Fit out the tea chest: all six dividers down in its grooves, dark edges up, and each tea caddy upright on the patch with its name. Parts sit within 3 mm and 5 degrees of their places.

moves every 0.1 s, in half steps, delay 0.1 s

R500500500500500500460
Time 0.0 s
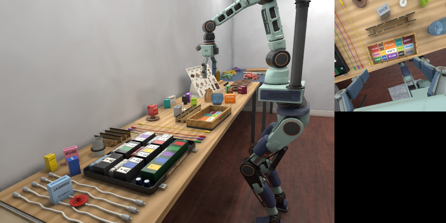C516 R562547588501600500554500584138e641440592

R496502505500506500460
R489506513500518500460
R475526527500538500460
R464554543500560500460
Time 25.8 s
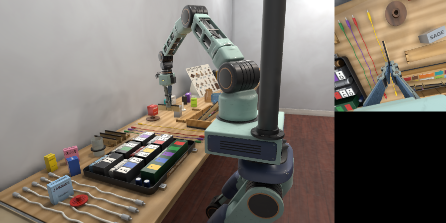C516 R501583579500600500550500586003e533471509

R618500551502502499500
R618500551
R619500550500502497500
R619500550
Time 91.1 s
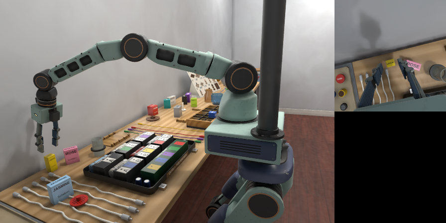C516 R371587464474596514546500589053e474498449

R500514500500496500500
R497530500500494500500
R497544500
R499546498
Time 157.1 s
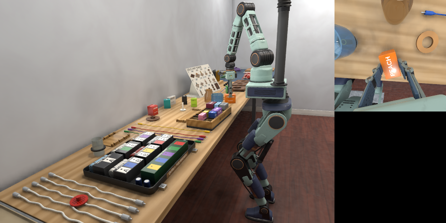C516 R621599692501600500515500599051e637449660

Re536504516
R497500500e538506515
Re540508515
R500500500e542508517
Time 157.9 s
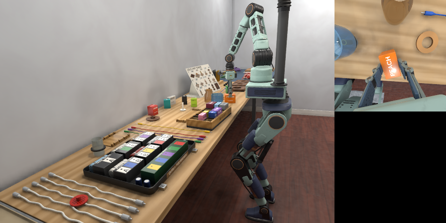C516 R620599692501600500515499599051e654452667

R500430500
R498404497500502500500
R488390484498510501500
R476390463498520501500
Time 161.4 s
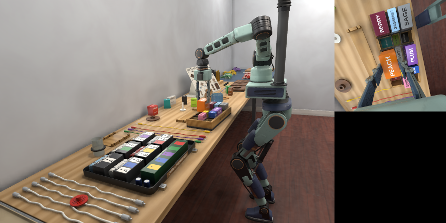C516 R553583597500600499584500446051e618486545

R500528503
R498536501499502498500
R500538500
R500540500
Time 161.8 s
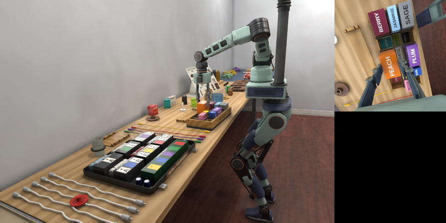C516 R553588597502600499584498445051e615488545

R502538499
R500526500e493520493
R500516500500500500511
R500508500
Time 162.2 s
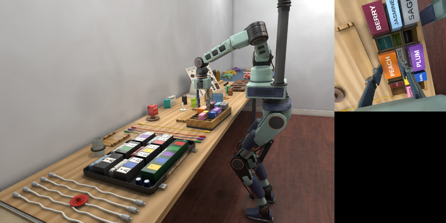C516 R553596597502600499583498445051e613493544

R500504500
hold
R500496500
R500482500
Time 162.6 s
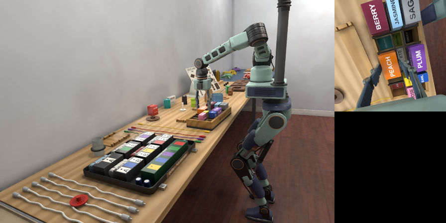C516 R553597597502600499583498445063e612493544

R500466500500500500514
R497454502500498500500
R487454506502492499500
R465472520503480498500
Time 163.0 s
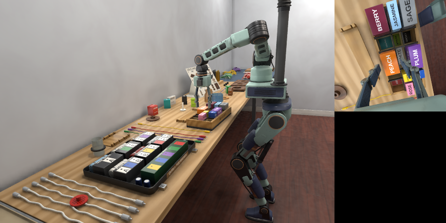C516 R553591597501600499584498445076e614490545

R439492536506468498500
R414500549509456496500
R397500559510446497500
R389500562512442499500
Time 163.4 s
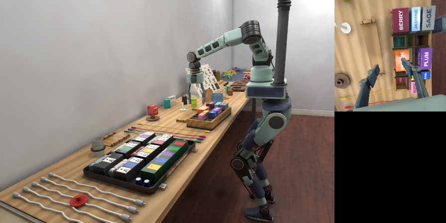C516 R540587604503600504594498466077e604491550

R388500563511440502500
R386500564512438504500
R384500565512438504500
R385498562512440506500
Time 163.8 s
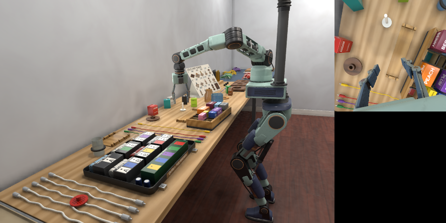C516 R516587618501599513599498510077e587496562

R384500565511440509500
R385500562510438510500
R385500562510438510500
R391498558507442510500
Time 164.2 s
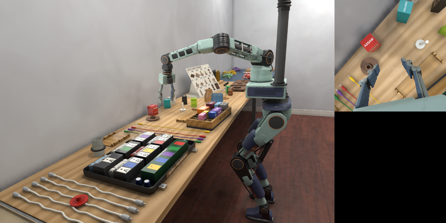C516 R492587632490598519585498553077e574502578

R405498550505450511500
R431500537504464509500
R458500520502478506500
R479500508501490504500
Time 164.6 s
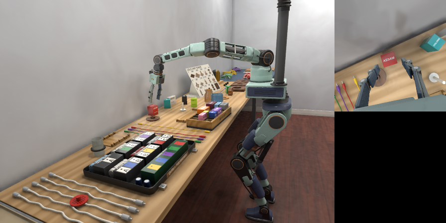C516 R472587643478596517560499580077e566507595

hold
hold
hold
R502516499498498501500
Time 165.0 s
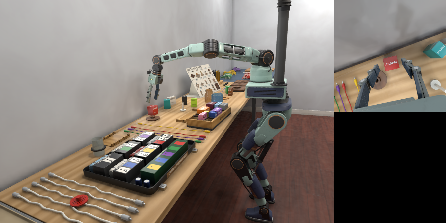C516 R469587645476596517556500583077e565507597

R502532499
R502544499501498502500
R500546500
R500540500500500500500
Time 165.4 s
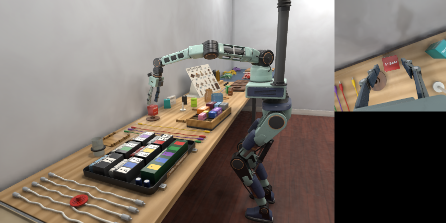C516 R469593644475595516555501583077e565509596

R498528501500500500474
R500514500
hold
hold
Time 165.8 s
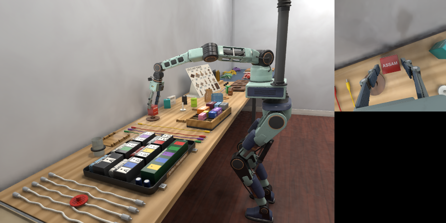C516 R469599645475595516555500583074e564513596

hold
hold
hold
R500500500500500500504e499494506
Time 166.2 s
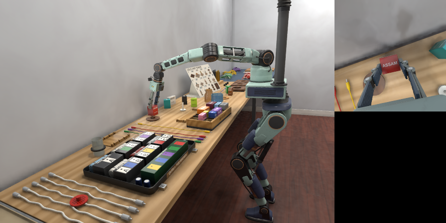C516 R469599644475595516555500583057e564513596

Re499480516
Re500476517
Re501474519
R500490500
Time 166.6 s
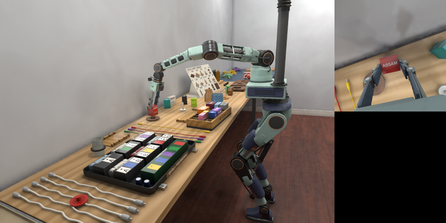C516 R469600644475595516555500583058e564509598

R500474500
R500446500
R500416500e512454506
R510406493
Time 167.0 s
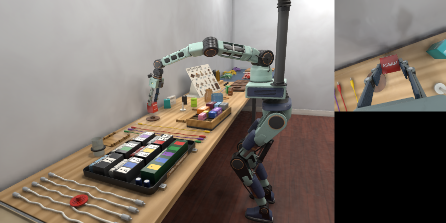C516 R469592644475595516555500583058e565504599

R521412481
R537440459
R558472437
R575492420
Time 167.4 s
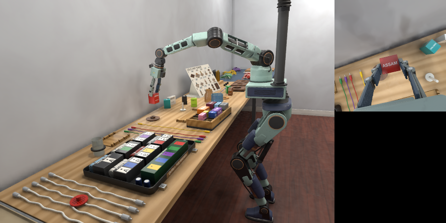C516 R475576638474595516555501584058e571492595

R582498412
R587500409
R587502409
R588502406499500498500
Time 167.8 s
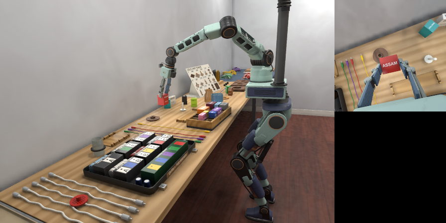C516 R493575619474595516555501584058e586480577

R587500409e580462450
R587500409
R586500407
R584500408
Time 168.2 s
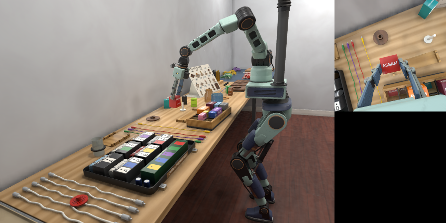C516 R512575599474595516555501584058e604472565

R586500407500498497500
R582500412
R577502418499500498500
R561502434
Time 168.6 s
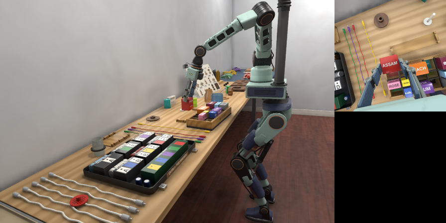C516 R528575581474595516554500584058e623469556

R540506459
R519508479
R507504493
hold
